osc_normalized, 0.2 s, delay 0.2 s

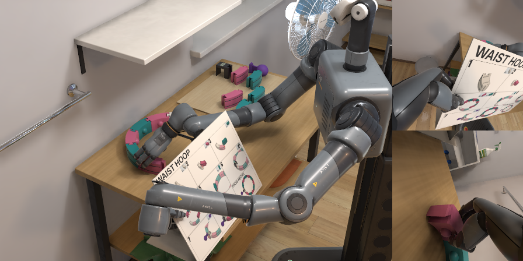R 712 -99 40, 52 -31 -80, 51 86 0, 32, tips 17 22 123, 26 70 125, 6 70 125, -14 64 120. L 581 301 148, -67 -55 -50, -74 44 51, 0, tips 17 -39 124, 24 -52 125, 6 -53 124, -13 -54 121. Camera 510 1409 1205, 1 -82 -57, -100 0 -2

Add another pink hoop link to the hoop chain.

[0.000, 0.000, 0.000, 0.000, 0.000, 0.000, 0.26, -0.001, -0.027, 0.002, 0.000, 0.020, 0.001, 0.000, 0.020, 0.000, 0.000, 0.012, 0.000, 0.000, 0.000, 0.000, 0.000, 0.000, 0.000, 1.00, 0.000, 0.000, 0.000, 0.000, 0.000, 0.000, 0.000, 0.000, 0.000, 0.000, 0.000, 0.000]
